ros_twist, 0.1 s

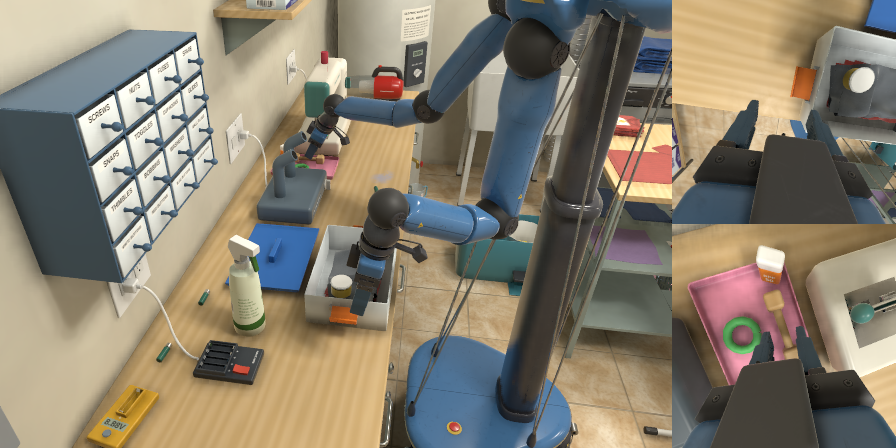R 651 -424 52, 42 -24 -87, -17 -97 18, 34. L 366 423 152, 21 -1 -98, -1 -100 1, 70. Base. Camera 273 1251 884, 14 -82 -55, -99 -17 0

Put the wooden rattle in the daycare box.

right_twist: {linear: {x: 0.019, y: -0.016, z: -0.068}, angular: {x: 0.00, y: 0.00, z: 0.00}}
right_gripper: {position: 0.034}
left_twist: {linear: {x: 0.000, y: 0.000, z: 0.000}, angular: {x: 0.00, y: 0.00, z: 0.00}}
left_gripper: {position: 0.070}
cmd_vel: {linear: {x: 0.000, y: 0.000}, angular: {z: 0.00}}
